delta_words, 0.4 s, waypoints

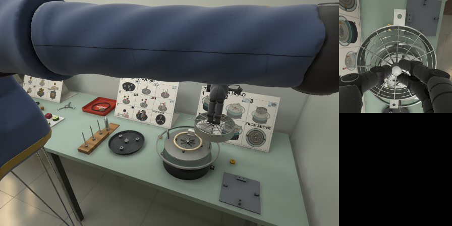R 201 455 696, 1 100 1, -37 1 -93, 11, tips 0 -19 176, 15 15 177, -15 14 178. Base. Camera 725, 0 53 85, 100 0 0

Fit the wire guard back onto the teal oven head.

R left 99 down 10 away 12 tipnear 1 ccw 1 tipleft 1 close 11t500516494i500488495m500488495 B500500500
